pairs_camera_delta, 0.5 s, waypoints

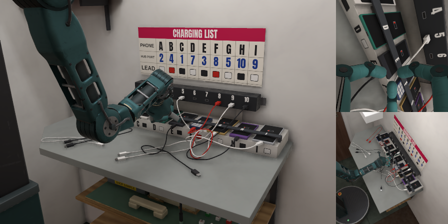R 14 14 1177, 42 32 85, 84 -49 -23, 22, tips 0 -20 136, 17 10 137, -17 10 136. Base. Camera 491, -3 -94 -33

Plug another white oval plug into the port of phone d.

position x=-27 y=-3 z=-13 rotation rx=-7.9 ry=-24.0 rz=-30.2 grip=-1 thumb thumb_x=+0 thumb_y=+0 thumb_z=+0 index index_x=+0 index_y=+0 index_z=-1 middle middle_x=+0 middle_y=+0 middle_z=+0
